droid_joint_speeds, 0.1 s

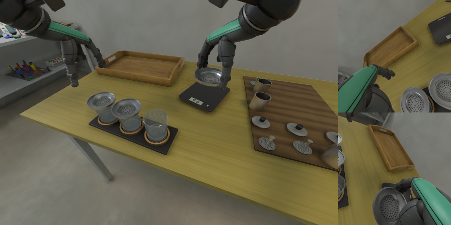R joints 130 52 -86 111 84 -76 43, 561 -114 358, 1 0 -100, 94 33 1, 84, tips 16 -3 124, 24 97 125, 5 96 125, -10 43 56, -22 42 51. L joints 123 63 -81 105 84 -76 29, 594 230 349, 0 -1 -100, -97 25 0, 96, tips 15 12 123, 24 -105 125, 6 -106 126, -10 -40 66, -21 -39 60. Torso joints 99. Base. Head 0 24. Camera 239 0 526, 73 0 -69, 0 -100 0

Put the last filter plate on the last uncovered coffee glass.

[-0.08, -0.46, -0.15, 0.18, -0.32, 0.04, 0.68, 0.27, 0.000, 0.000, 0.000, 0.000, 0.000, 0.000, 0.000, 0.000, 0.000, 0.000, 0.000, 0.000, 0.000, 0.000, 0.000, 0.17, -0.22, 0.20, -0.40, 0.25, -0.25, -0.38, 0.00, 0.000, 0.000, 0.000, 0.000, 0.000, 0.000, 0.000, 0.000, 0.000, 0.000, 0.000, 0.000, 0.000, 0.000, 0.000, 0.004, 0.000, 0.000, 0.00, 0.00, 0.00]
